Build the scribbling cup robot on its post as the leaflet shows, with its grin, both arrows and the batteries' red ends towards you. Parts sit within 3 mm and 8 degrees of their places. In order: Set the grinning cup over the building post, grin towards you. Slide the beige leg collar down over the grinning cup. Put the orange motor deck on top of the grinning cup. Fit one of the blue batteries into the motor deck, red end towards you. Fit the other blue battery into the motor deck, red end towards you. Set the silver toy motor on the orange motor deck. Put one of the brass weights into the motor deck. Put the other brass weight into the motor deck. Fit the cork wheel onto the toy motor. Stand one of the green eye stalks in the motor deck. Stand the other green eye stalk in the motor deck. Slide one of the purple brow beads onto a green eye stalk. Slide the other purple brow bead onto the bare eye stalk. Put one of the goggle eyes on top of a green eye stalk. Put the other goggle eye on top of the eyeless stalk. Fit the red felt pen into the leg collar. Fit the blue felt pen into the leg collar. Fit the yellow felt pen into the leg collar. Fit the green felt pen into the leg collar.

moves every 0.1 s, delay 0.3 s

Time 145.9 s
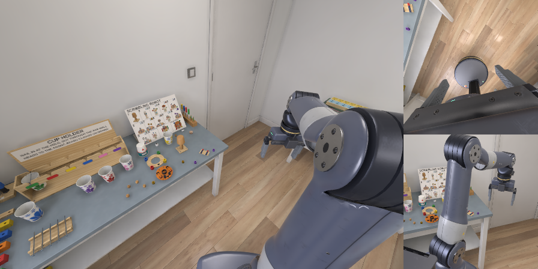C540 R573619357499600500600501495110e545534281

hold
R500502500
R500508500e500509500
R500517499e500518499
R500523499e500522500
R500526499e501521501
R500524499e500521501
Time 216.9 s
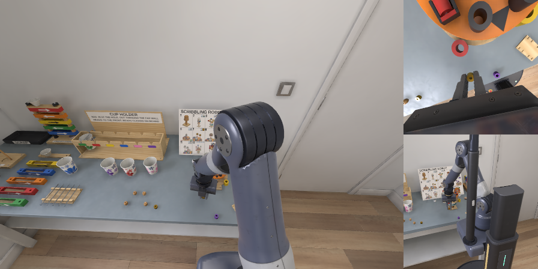C540 R500673346499600500598501479016e520544303

R508455520
R510464528
R513472536
R515483543500501500500
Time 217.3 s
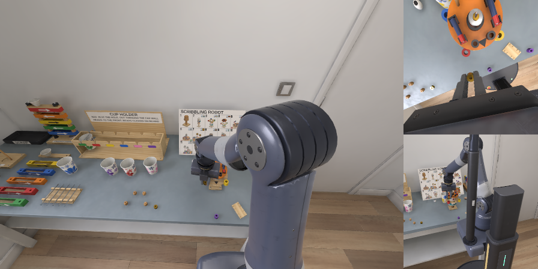C540 R502652353499600500598501479016e526538292

R516493546
R516503543
R514510538
R509519526
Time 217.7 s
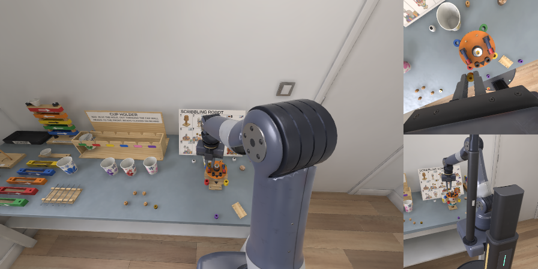C540 R509644373499600500598501478016e528541300

R505524515
R503519506
R501510501
R501503498500500500500
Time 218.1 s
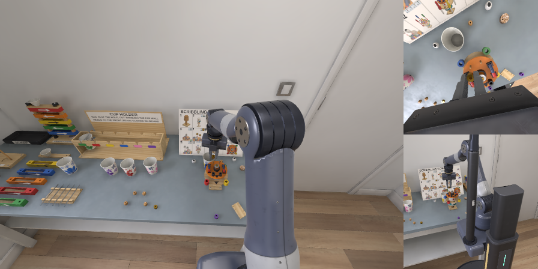C540 R513652383499600500598501478016e528548312

hold
hold
R500499499
hold
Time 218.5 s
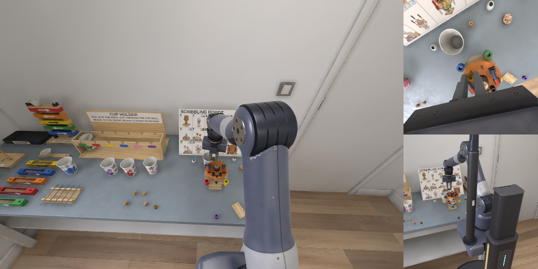C540 R513654383499600500598501478016e527549313

R500501499
R500503499
R500504499
R500503499
R501503498
R501502498
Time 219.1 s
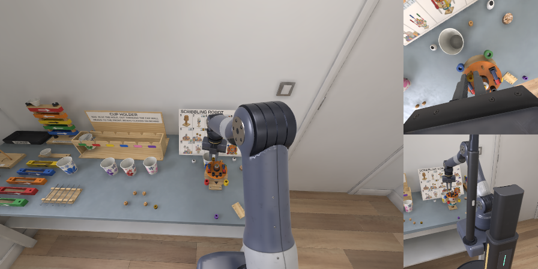C540 R513655383499600500598501478016e527549314

R501502499
R500502500
R501504500
R501504499
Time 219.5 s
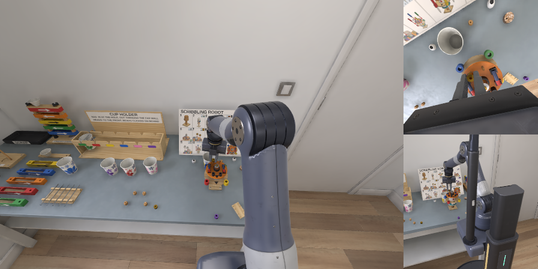C540 R513657383499600500598501478016e527549314

R501505499
R500504499
R500504499
R500503499
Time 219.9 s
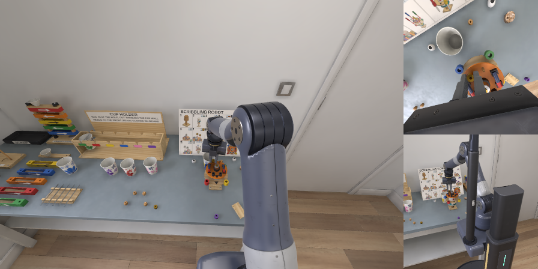C540 R513659383499600500598501478016e527550315

R501502499
R501501499500500500510
R501501499500500500506
hold
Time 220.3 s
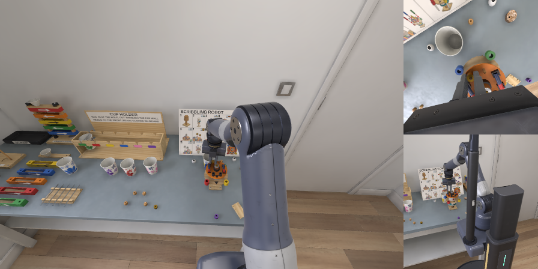C540 R513660383499600500598501478017e527551316

hold
hold
hold
hold
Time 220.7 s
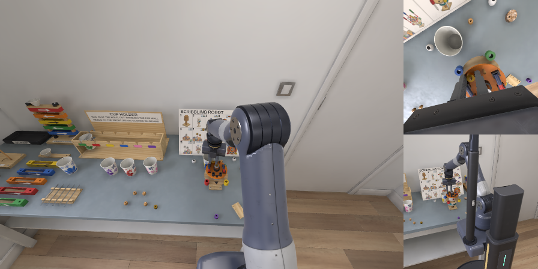C540 R513661383499600500598501478022e527551316

R500490499
R500479499
R495472496
R488472492500499500500
R476483485500498500500
R465496479500497500510
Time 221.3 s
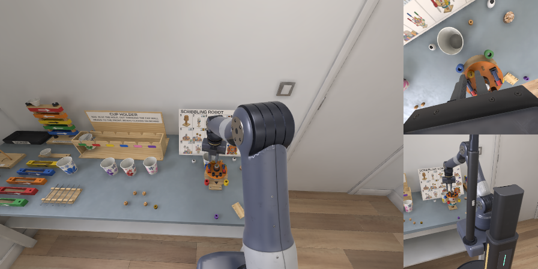C540 R512654382499600500598501478022e527548313

R459507475500497500500
R457514473500497500500
R455518473500497500500
R455518474500497501500
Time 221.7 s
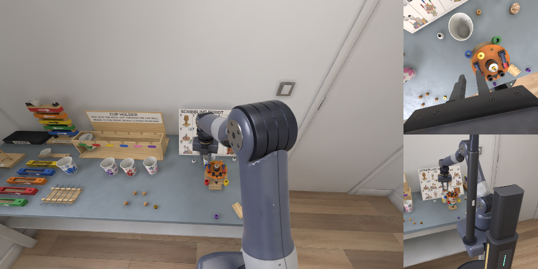C540 R498651374500600500598500482032e522546307

R455517473500497501500
R456517473500497500500
R455518473500496500500
R455517473500496501500
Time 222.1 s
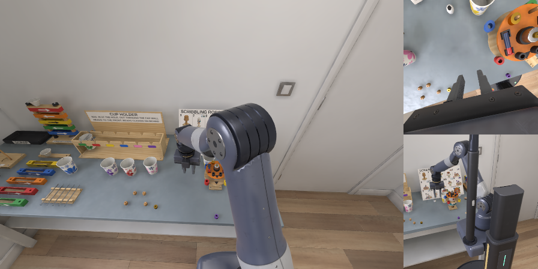C540 R475659361500600500599500487032e512547305

R455517473500497501500
R457518474500497501500
R459523475500497501500
R463528477500497501500
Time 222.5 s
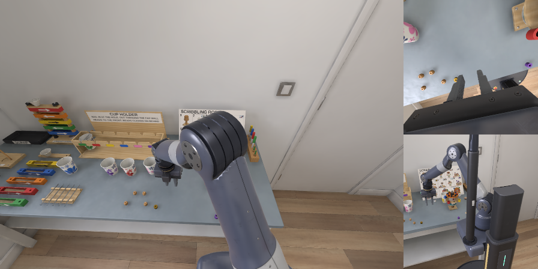C540 R456668350500600500600500492032e500551304

R474533484
R485535491500499500500
R494527496
R499518498
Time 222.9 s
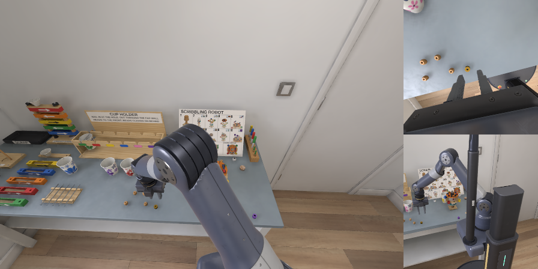C540 R443679342500600500600500496032e488559304

R501508500
hold
hold
hold
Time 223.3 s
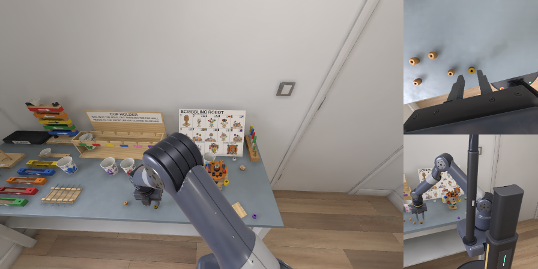C540 R441688341500600500600500496032e484564306

R502504500
R503509500
R503513499500500501500
R501514499
R501511500
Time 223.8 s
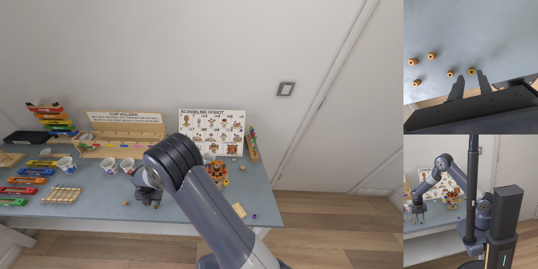C540 R441689341500600500600500496032e483566307

R501507500
hold
hold
R500499499500500500468
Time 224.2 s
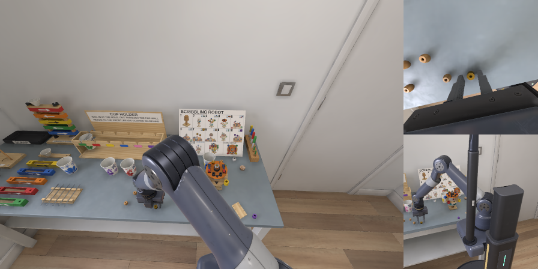C540 R442695341500600500600500496032e482568308

hold
hold
R501500500
hold
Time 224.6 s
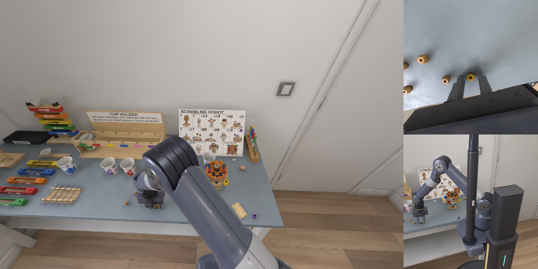C540 R441695341500600500600500496018e482568308

hold
R501492500
R501483500
R503471500
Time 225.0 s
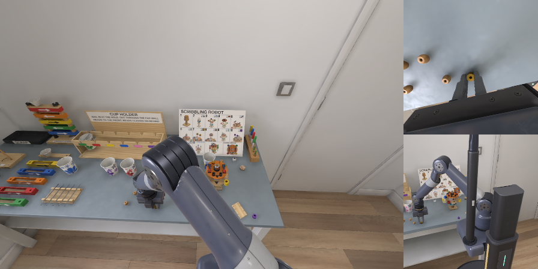C540 R442695341500600500600500496017e482569308

R506462501500498500500
R512454505500495500500
R519454509500492500500
R528461513500489499500
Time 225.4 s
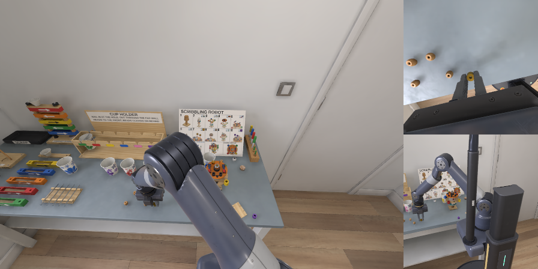C540 R442684342499600500600501497017e486562305

R535469517500485499500
R540476520500483500500
R544481522500481500500
R544484522500481499500
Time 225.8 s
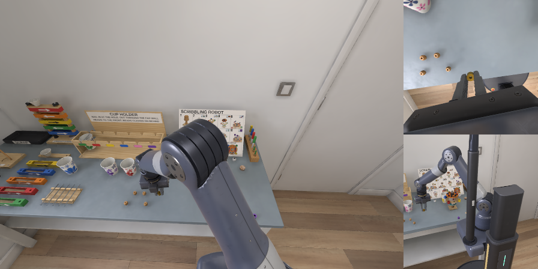C540 R453667347499600500599501514017e498551302

R544484522500481499500
R545483523500481500500
R545483522500480500500
R544484522500480499500
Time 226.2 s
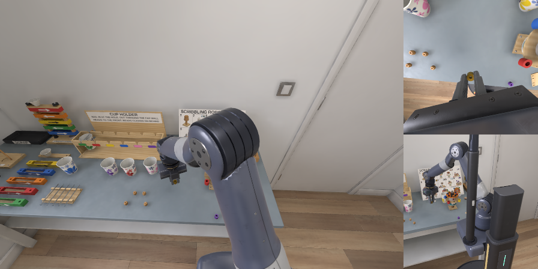C540 R472659357499600500591501541017e510547303

R544484522500481499500
R545484522500481500500
R545484522500480500500
R544485522500480499500
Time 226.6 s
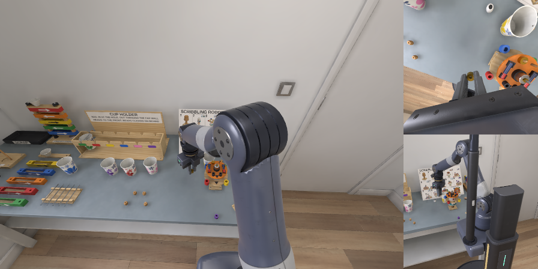C540 R491652367499600499575501566017e519544304

R544486522500481499500
R540494519500483500500
R533504516500486500500
R522515511500490500500
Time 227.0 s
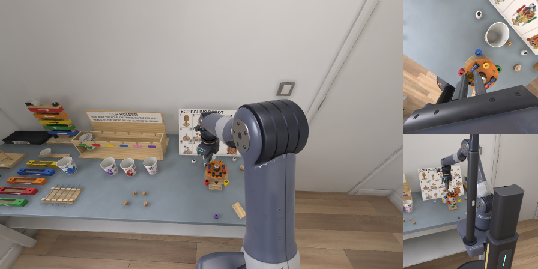C540 R512645378499600499550502586017e527544306

R513521506501494500500
R506518502
R502509500500499499500
R501503499
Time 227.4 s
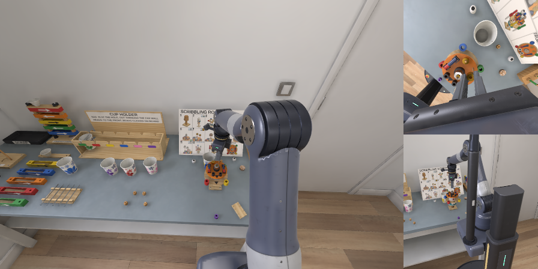C540 R520651382499600499539502592017e531547312

hold
hold
R500500499
R500501500501500501500
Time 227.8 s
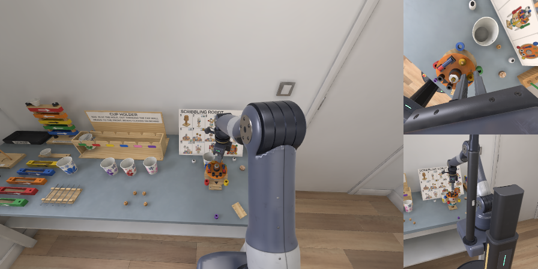C540 R521654382500600499538501592017e531548313

R500502500
R500502500
R500502499
R500502499
R500503499
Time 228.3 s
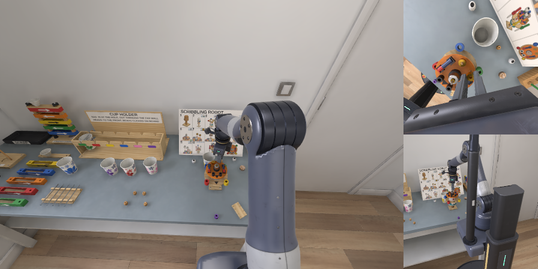C540 R521655383499600499538501592017e531548313

R500503499
R501502499
R501503499
R501505499
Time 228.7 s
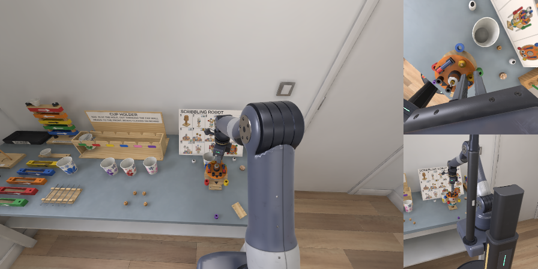C540 R521657383499600499538501592017e531549314

R500505499
R500505500
R500504500
R501502499
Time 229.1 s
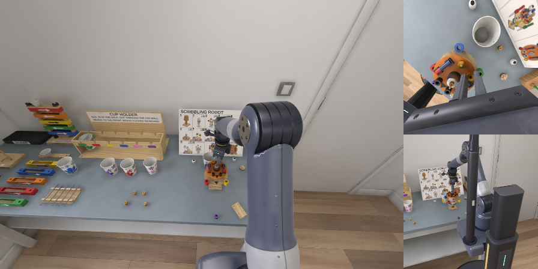C540 R521659383499600499538501592017e531549315

R501501499
R501501499501500501510
R500501499501500501505
R501500499500500500500
